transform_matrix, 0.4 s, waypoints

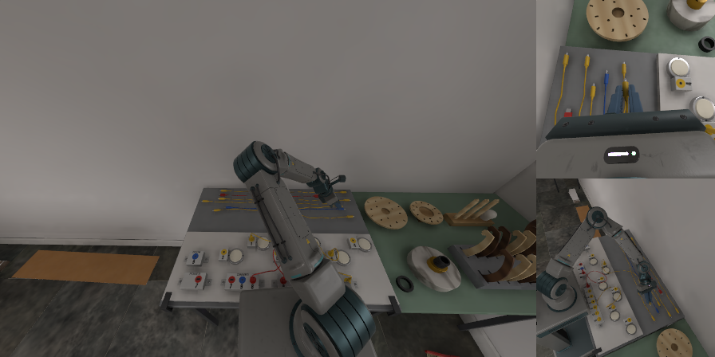R 506 -228 103, -9 -63 -77, -99 -2 13, 10. Base. Camera 5 144 785, 72 -5 -69, -7 -100 0
matrix: 0.096 -0.992 -0.085 0.506 -0.777 -0.022 -0.629 -0.228 0.622 0.127 -0.773 0.103; gripper: 0.010
base: 0.000 0.000 0.000

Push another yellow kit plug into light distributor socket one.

matrix: 0.432 -0.891 -0.136 0.456 -0.839 -0.342 -0.423 -0.176 0.330 0.297 -0.896 0.158; gripper: 0.000
